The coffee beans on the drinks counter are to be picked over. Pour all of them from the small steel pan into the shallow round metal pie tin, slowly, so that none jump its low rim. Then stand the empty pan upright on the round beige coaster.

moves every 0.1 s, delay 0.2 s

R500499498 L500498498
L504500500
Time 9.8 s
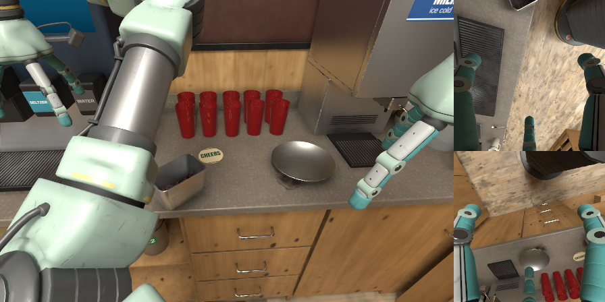C537 R558548300500600500425500566142t500418647i571541647m429541647e602502246 L415549352500600500575500434142t500582647i571459647m429459647e482507344

L509502503500501501500
L521507510499504502500
L533513517498507503500
L544519523496510503500
L549524526495512504500
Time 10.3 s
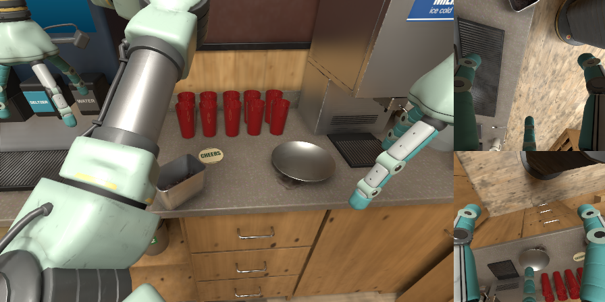C537 R558548300500600500425500566142t500418647i571541647m429541647e602502246 L418550354499600499574500433142t500582647i571459647m429459647e487510344

L551527527494513505500
L551530527494514505500
L551533527493515505500e543540494
L550535526493516505500
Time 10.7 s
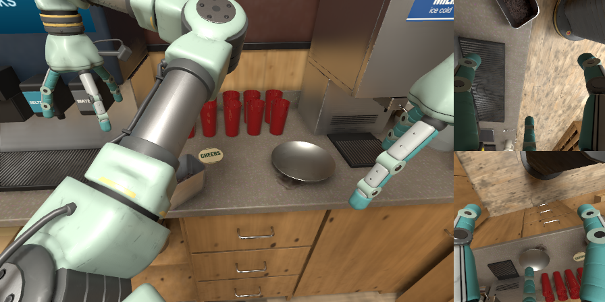C537 R559548300500600500425500566142t500418647i571541647m429541647e602502246 L433558363494600494565500424142t500582647i571459647m429459647e502522345

L549536526493516504500
L548538525492516504500
L546540524492516504500
L545542524492516504500
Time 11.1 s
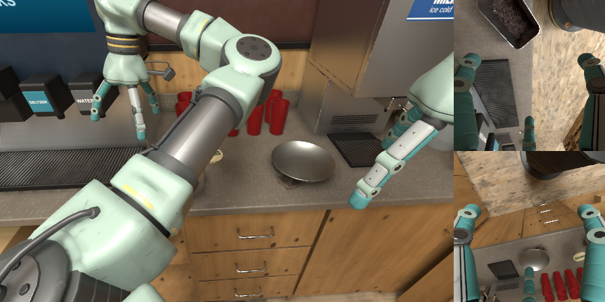C537 R558548300500600500425500566142t500418647i571541647m429541647e602502246 L449569372487598488551496414142t500582647i571459647m429459647e513534342

L543545523492515503500
L542546522492514503500
L538546519493512502500
L533544516494510502500
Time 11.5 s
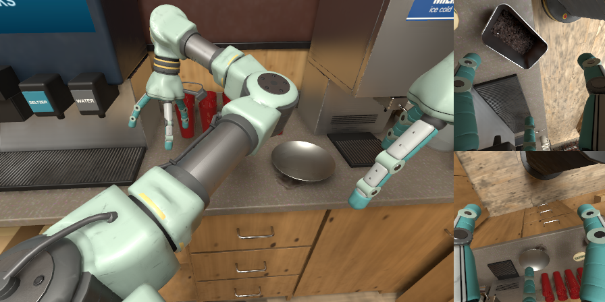C537 R558548300500600500425500566142t500418647i571541647m429541647e602502246 L462583380479596481536490407142t500582647i571459647m429459647e520548340

L525537512496508501500
L518527508
L511516504499503500500
hold
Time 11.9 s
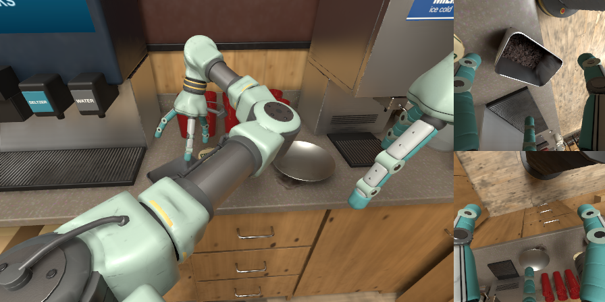C537 R558548300500600500425500566142t500418647i571541647m429541647e602502246 L472597385475594477526484405142t500582647i571459647m429459647e521558339

L502502499
hold
hold
hold
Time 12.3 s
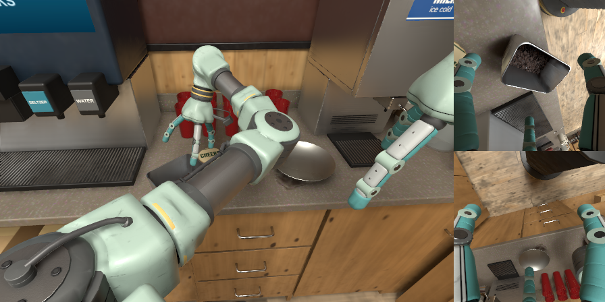C537 R558547299500600500425500566142t500418647i571541647m429541647e602502246 L474600386475594477524483404142t500582647i571459647m429459647e521560339

hold
hold
L500497497
L499496497
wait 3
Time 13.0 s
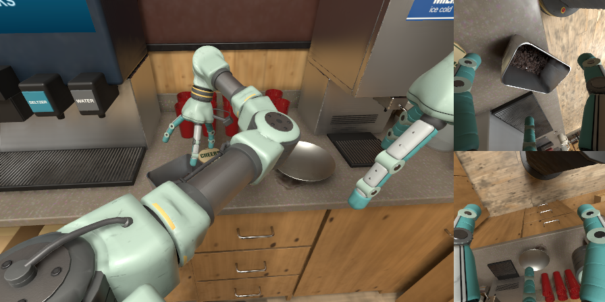C537 R558548300500600500425500566142t500418647i571541647m429541647e602502246 L474600386475594477524483404142t500582647i571459647m429459647e521560339

L499503497
L497509496e500508499
L494520496500501500500e499515499
L492529495e497523500
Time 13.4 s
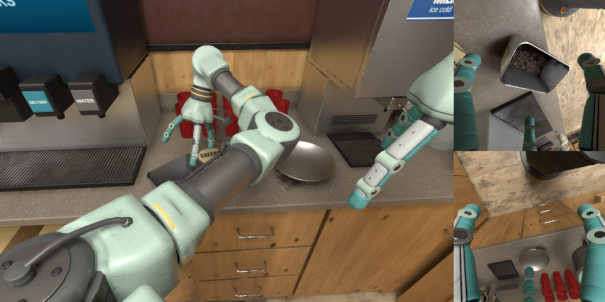C537 R558547300500600500425500566142t500418647i571541647m429541647e602502246 L474601386475594477524483404142t500582647i571459647m429459647e521561339

L490536494500502500500
L489538492
L489537491500501500500
L490534491
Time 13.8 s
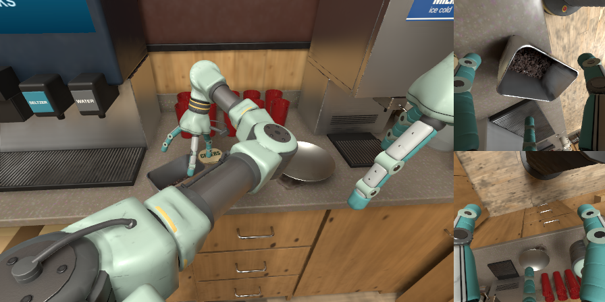C537 R558548300500600500425500566142t500418647i571541647m429541647e602502246 L471612385474594477523483404142t500582647i571459647m429459647e521569338

L491529491
L492523492
L494516494
L496510495
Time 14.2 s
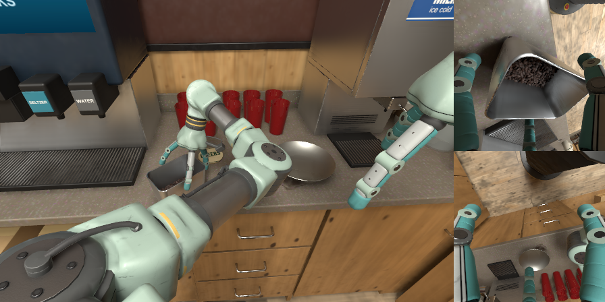C537 R558548300500600500425500566142t500418647i571541647m429541647e602502246 L468622382474594477523483404142t500582647i571459647m429459647e520578337

L498505497
hold
hold
hold
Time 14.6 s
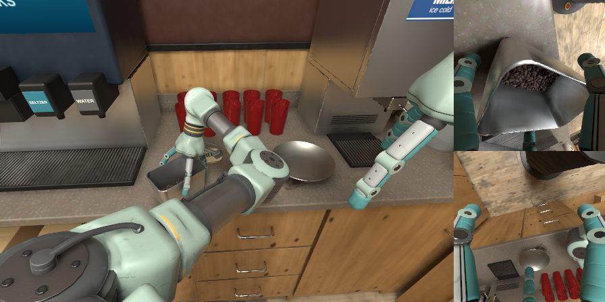C537 R558548300500600500425500566142t500418647i571541647m429541647e602502246 L467625381474594477523483404142t500582647i571459647m429459647e519581336

hold
Lt500495500i496503500m504503500
hold
Lt500495500i496502500m504502500
Lt500497500i496502500m504502500
Lt500497500i496502500m504502500
Lt500497500i496502500m504502500
Lt500497500i496502500m504502500
Lt500497500i496502500m504502500
Lt500497500i497502500m503502500
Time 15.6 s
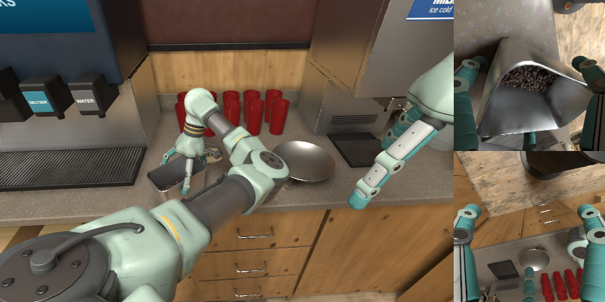C537 R558548300500600500425500566142t500418647i571541647m429541647e602502246 L467625381474594477523483404128t500573647i562464647m438464647e519581336

Lt500497500i497502500m503502500
Lt500497500i496502500m504502500
Lt500500499
Lt500502500i501500500m504502500
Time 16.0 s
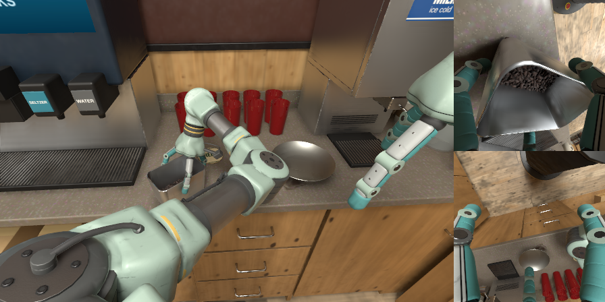C537 R558548300500600500425500566142t500418647i571541647m429541647e602502246 L467625381474594477523483404118t500569646i557467647m444467647e519581336

Lt500495501i493504501m506504501
Lt500481501i478513500m520512500
Lt500469500i464521497m534520497
Lt500470499i461523494m538524494
Li464520494m537526494
Li466518494m536527494
